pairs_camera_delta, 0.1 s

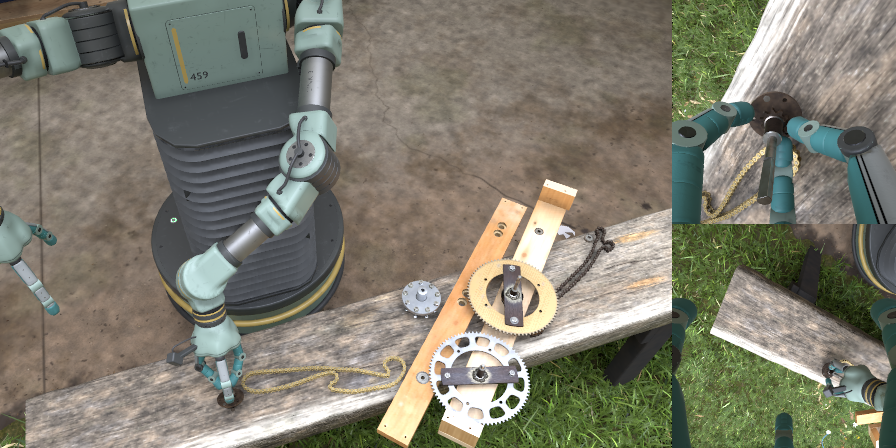R -509 89 1025, 1 62 78, 96 -24 18, 142, tips 0 -82 147, 71 41 147, -71 41 147. L -214 309 1216, 11 90 43, -97 0 24, 24, tips 0 12 146, 31 -18 149, -9 -7 146. Camera 1196, -1 -62 -78

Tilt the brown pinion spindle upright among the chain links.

R: position x=+0 y=+0 z=+0 rotation rx=-0.1 ry=+0.0 rz=+0.0 | L: position x=+0 y=+1 z=-3 grip=-5 thumb thumb_x=+0 thumb_y=+0 thumb_z=+0 index index_x=-5 index_y=+3 index_z=-1 middle middle_x=+4 middle_y=-1 middle_z=-1
